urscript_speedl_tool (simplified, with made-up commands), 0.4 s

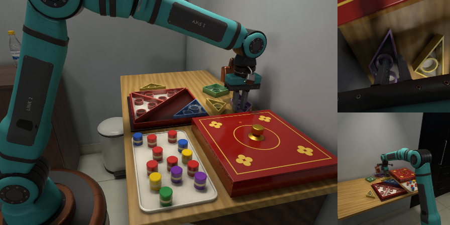R 254 346 705, 0 100 0, -99 0 -15, 18. Camera 366, 0 46 89, 100 0 0

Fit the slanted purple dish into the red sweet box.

speedl(in_tool([-0.020, 0.054, -0.091, 0.00, 0.00, -0.01]), a=5)
rq_move(230)
